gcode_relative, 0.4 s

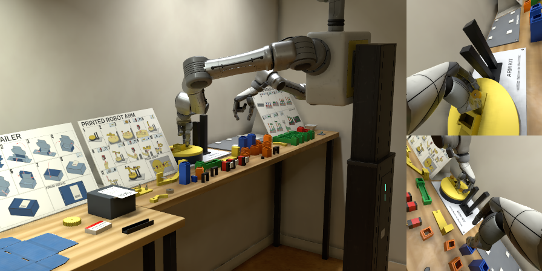R 529 -86 192, 0 0 -100, 89 45 0, 20, tips 14 25 134, 17 76 135, 7 47 80, -11 43 71. L 700 129 88, -1 1 -100, -67 74 1, 23, tips 15 -31 134, 26 -69 135, 7 -72 135, -11 -46 60. Base. Camera -758 2057 604, 57 -80 -20, -82 -58 0

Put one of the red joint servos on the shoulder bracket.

T1 G91 G1 X-0.2 Y0.5 Z0.2
T2 G91 G1 X0.2 Y-0.5 Z-0.2 A-0.2 B0.0 C37.5 S23.2
T2 M100 (index) 0.2 -0.9 0.2
